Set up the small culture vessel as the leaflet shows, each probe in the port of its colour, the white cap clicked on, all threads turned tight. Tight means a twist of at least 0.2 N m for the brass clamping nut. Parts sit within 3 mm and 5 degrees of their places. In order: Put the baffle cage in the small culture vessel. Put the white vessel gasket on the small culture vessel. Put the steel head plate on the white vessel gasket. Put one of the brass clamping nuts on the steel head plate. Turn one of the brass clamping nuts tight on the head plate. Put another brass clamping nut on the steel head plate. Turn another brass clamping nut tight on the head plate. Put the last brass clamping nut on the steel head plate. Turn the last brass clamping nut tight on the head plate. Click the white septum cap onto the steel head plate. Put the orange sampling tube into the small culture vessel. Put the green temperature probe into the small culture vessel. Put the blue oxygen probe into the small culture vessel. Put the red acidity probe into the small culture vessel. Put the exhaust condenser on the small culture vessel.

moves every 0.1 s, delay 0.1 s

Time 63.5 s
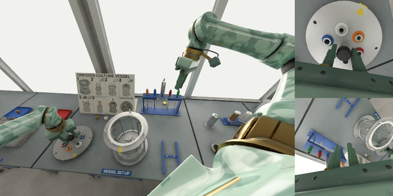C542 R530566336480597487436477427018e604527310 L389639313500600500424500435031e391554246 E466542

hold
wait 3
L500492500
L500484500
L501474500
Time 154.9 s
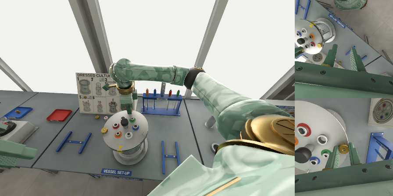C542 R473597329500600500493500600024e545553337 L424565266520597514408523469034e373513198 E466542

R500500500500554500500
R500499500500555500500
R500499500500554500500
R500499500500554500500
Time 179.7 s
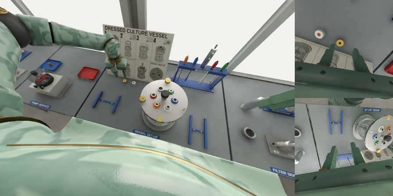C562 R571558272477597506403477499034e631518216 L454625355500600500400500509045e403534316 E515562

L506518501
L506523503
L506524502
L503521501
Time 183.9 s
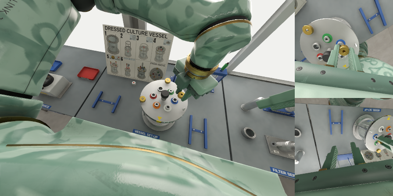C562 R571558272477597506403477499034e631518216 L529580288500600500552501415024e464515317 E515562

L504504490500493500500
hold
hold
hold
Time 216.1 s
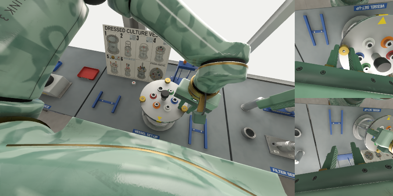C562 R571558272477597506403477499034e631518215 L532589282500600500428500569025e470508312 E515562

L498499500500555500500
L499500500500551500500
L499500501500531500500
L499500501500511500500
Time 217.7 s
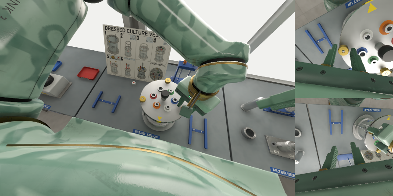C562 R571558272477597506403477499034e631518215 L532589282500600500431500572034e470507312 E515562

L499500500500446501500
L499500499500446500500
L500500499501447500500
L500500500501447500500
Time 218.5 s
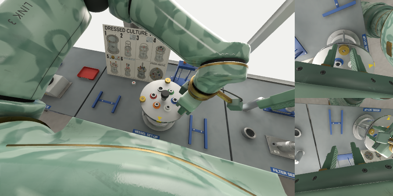C562 R571558272477597506403477499034e631518215 L532589282500600500434500425034e470511313 E515562

L500500500500446501500
L500500500500446501500e499511503
L500500500500446500500
L500500500501446500500
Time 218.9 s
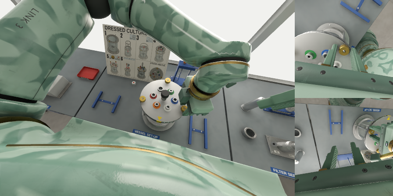C562 R571557272477597506403477499034e631518215 L532588282500600500522500403034e469516315 E515562

L499500500501447500500
L499499499500447500500
L500500499500446500500
L500500500500446501500
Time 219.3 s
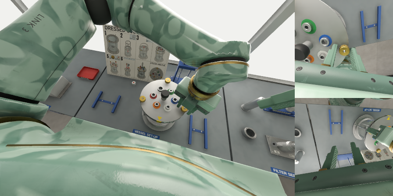C562 R571557272477597506403477499034e631518215 L532588282500600500581500442034e468518316 E515562

L500500500500446501500
L499500500500446500500
L499500499501450500500e499513502
L500500499501470501500
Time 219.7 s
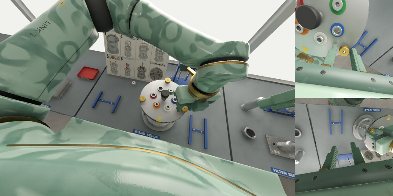C562 R571557272477597506403477499034e631518215 L532589282500600500598500520034e468523317 E515562

L500500499500490501500
hold
L500499500500500499466
hold
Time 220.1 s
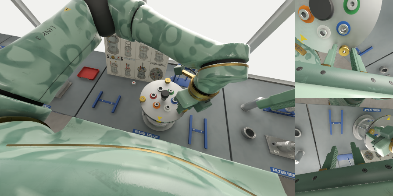C562 R571558272477597506403477499034e631518215 L532589282500600500593500537033e468526317 E515562

hold
hold
L499500500500504500500
L499500500500523500500
L499499500500544500500
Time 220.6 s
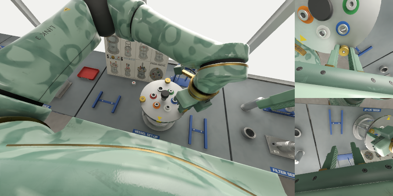C562 R571558272477597506403477499034e631518215 L532589282500600500594500535024e468526317 E515562

L499499499500553500500
L499499498500554500500
L498499499500554500500
L498499500499555500500
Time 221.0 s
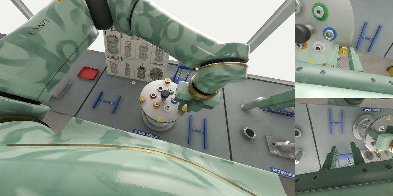C562 R571558272477597506403477499034e631518215 L532589282500600500589500454025e468519316 E515562

L498500500499555500500
L499500500500554500500
L499499500500554500500
L499499501500554499500
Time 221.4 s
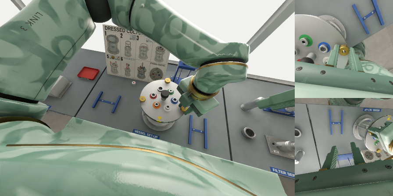C562 R571558272477597506403477499034e631518215 L532589282500600500535500406025e469516315 E515562

L499499501500555499500
L500499501500555500500
L500499500500555500500
L500499500500554499500
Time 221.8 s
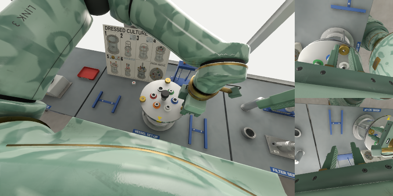C562 R571558272477597506403477499034e631518216 L532589282500600500454500411025e470513314 E515562

L500499500499554500500
L500499499499554500500
L500500499500555500500
L499500500500554500500
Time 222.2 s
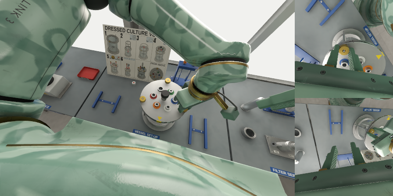C562 R571558272477597506403477499034e631518215 L532589282500600500401500483025e470509313 E515562

L499500500500554500500
L499499499500555500500
L499499499500555500500
L499499500500554500500
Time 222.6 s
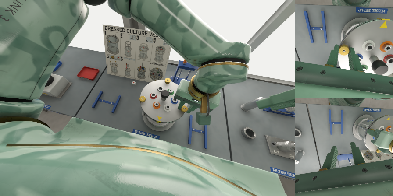C562 R571558272477597506403477499034e631518215 L532589282500600500422500562025e470508312 E515562

L499500500500554500500
L499500500500551500500
L499500501500532500500
hold
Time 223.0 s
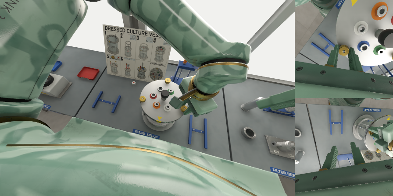C562 R571558272477597506403477499034e631518215 L532589282500600500480500598025e471507311 E515562

hold
hold
L500499501500500500510
hold
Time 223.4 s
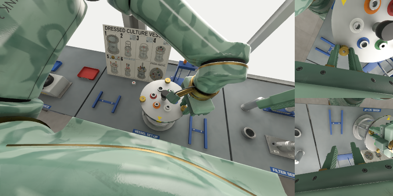C562 R571558272477597506403477499034e631518216 L532589282500600500490500599024e471506311 E515562

hold
hold
L500500499
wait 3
L499489499
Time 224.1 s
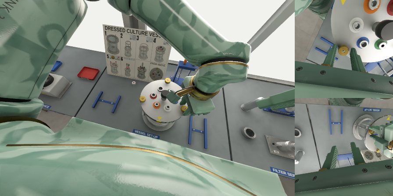C562 R571558272477597506403477499034e631518215 L532589282500600500490500599034e471506311 E515562

L499478500500500500511
L498475505500498500500
L496477511500496500500
L493482523500492500500
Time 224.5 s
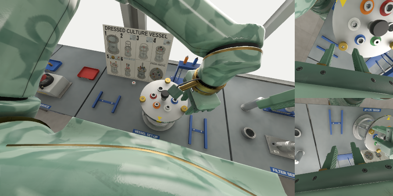C562 R571558272477597506403477499034e631518216 L532582283500600500488500599045e468502311 E515562

L490486534500488500500
L487487542500485500500
L485487546500483500500
L484488548500483500500
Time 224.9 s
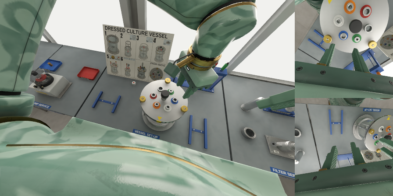C562 R571558272477597506403477499034e631518215 L528574297500600500472500596045e459499313 E515562

L483490548500483500500
L480497546500482500500
L476505544501481500500
L472514540501482501500
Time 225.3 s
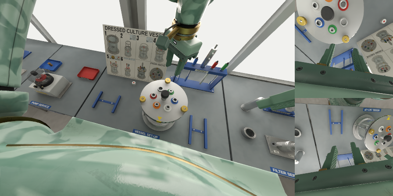C562 R571558272477597506403477499034e631518215 L520571319500600499447501585045e448500315 E515562

L470522534500483501500
L470530527500485500500
L469535521501487500500
L469538516501488500500
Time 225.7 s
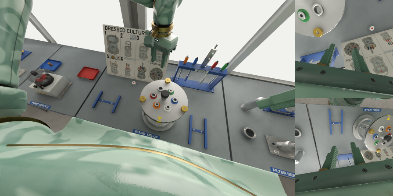C562 R571558272477597506403477499034e631518215 L507580335500600499427501568045e438506319 E515562

L470539514500488500500
L470539514500488500500
L469540514501489500500
L469540514501489500500
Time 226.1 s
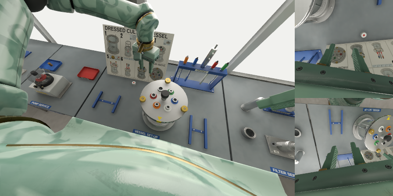C562 R571558272477597506403477499034e631518215 L493598342500600499415501553045e428516321 E515562

L470539514500488500500
L471537514500489500500
L474534512500490500500
L480526509501493500500
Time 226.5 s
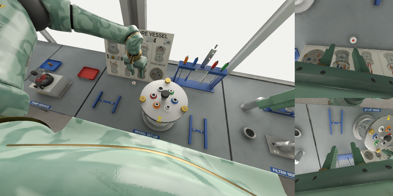C562 R571558272477597506403477499034e631518215 L480616348500600499407501537045e421526322 E515562

L486516506501495500500
L493507503
hold
hold
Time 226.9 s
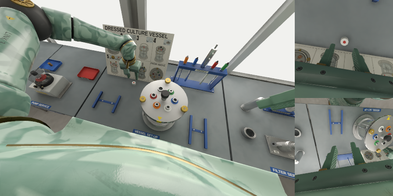C562 R571558272477597506403477499034e631518215 L473624351500600500404501530045e418531321 E515562

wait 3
L501500499
hold
hold
L500499500
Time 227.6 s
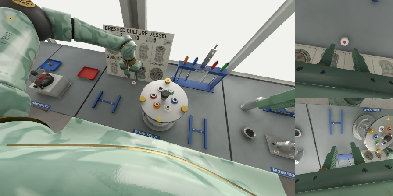C562 R571558272477597506403477499034e631518215 L474624351500600500405500530045e418531321 E515562

hold
L500501500
L499510500
L499519499
L499524499500500501500
L499525500
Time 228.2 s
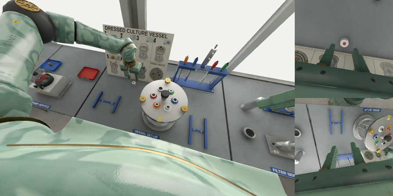C562 R571558272477597506403477499034e631518215 L473629351500600500404501530045e419534322 E515562

L499522499
L499517499
L500509500
hold
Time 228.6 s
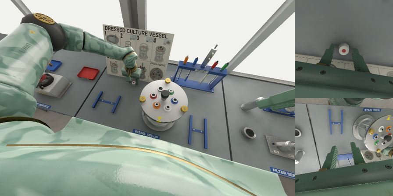C562 R571558272477597506403477499034e631518215 L473638351500600500404500530045e422540322 E515562

hold
L500499500500500500460
L499499500500500500460
L500499500500500500472
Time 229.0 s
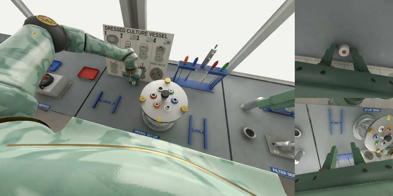C562 R571558272477597506403477499034e631518215 L473639351500600500405500530028e422541322 E515562

hold
L500500499
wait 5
L499500500
hold
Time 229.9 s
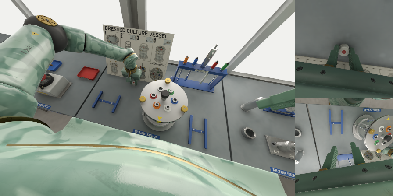C562 R571558272477597506403477499034e631518215 L473639351500600500405500530025e422541322 E515562

hold
hold
L500489500
L500476499
L500462499
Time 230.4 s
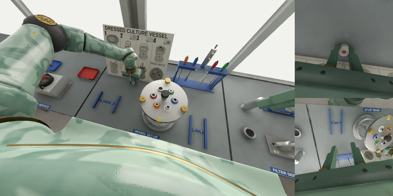C562 R571558272477597506403477499034e631518215 L473637351500600500405500530025e421540322 E515562

L500452499
L501447499
L501446500
L501445499
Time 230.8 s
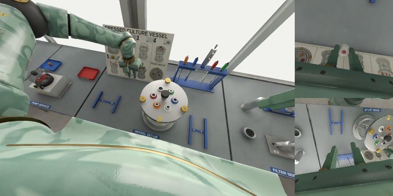C562 R571558272477597506403477499034e631518215 L473618351500600500405500530025e416527321 E515562

L501445498
L504445494
L508447488
L513452480
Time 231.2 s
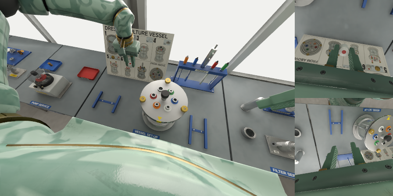C562 R571558272477597506403477499034e631518215 L474590349500600500404500529025e413511316 E515562

L518458472e504473491
L523467464e508477493
L527477459e512484497
L530487456e517489500
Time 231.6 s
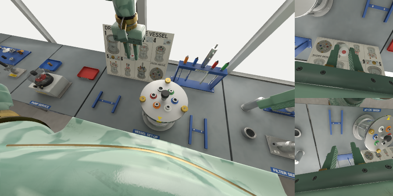C562 R571557272477597506403477499034e631518215 L483573336499600501404499529025e416501313 E515562

L530495454499500499500e521491501
L530498454e524494502
L531499454
L531500453
